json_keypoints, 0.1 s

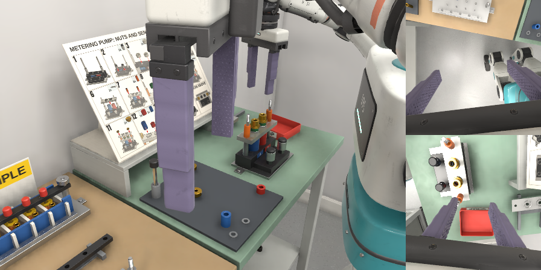R 375 -356 199, 0 1 -100, 82 -58 0, 60. L 330 319 366, 0 0 -100, 0 -100 0, 128. Base. Camera 240 609 549, 27 -84 -47, -95 -31 0
{"right": {"points": [375.2, -356.9, 318.7, 342.7, -332.9, 198.8, 408.2, -379.2, 198.6]}, "left": {"points": [329.9, 319.7, 485.7, 329.8, 245.5, 365.9, 330.0, 393.5, 365.6]}, "base": [0.0, 0.0, 0.000]}

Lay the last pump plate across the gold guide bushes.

{"right": {"points": [388.8, -378.2, 319.7, 360.5, -350.5, 199.5, 417.9, -406.5, 199.8]}, "left": {"points": [329.9, 319.8, 485.8, 329.8, 245.6, 365.9, 329.9, 393.6, 365.6]}, "base": [0.0, 0.1, 0.000]}
